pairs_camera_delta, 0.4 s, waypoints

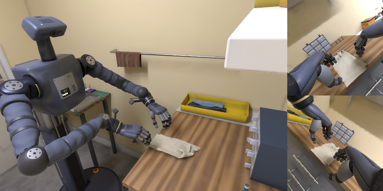R -5 230 866, 46 77 43, 88 -33 -35, 51, tips 15 14 124, 22 80 125, 4 79 126, -12 80 121, -27 82 109. L 92 169 926, 25 96 10, -61 7 79, 50, tips 15 -14 124, 21 -80 125, 4 -80 125, -13 -80 122, -27 -82 110. Base. Camera 768, -8 -89 -44

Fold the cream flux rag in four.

R: position x=+25 y=+2 z=+20 rotation rx=-0.9 ry=-0.3 rz=-3.2 grip=+3 thumb thumb_x=+0 thumb_y=-2 thumb_z=+0 index index_x=+0 index_y=+1 index_z=+0 middle middle_x=+0 middle_y=+1 middle_z=+0 ring ring_x=+0 ring_y=+1 ring_z=+0 little little_x=+0 little_y=+1 little_z=+0 | L: position x=-12 y=+18 z=+23 rotation rx=-1.5 ry=+3.6 rz=+0.5 grip=+2 thumb thumb_x=+0 thumb_y=+1 thumb_z=+0 index index_x=+0 index_y=-1 index_z=+0 middle middle_x=+0 middle_y=-1 middle_z=+0 ring ring_x=+0 ring_y=-1 ring_z=+0 little little_x=+0 little_y=-1 little_z=+0 | base forward=+0 left=+0 turn_left=+0.0
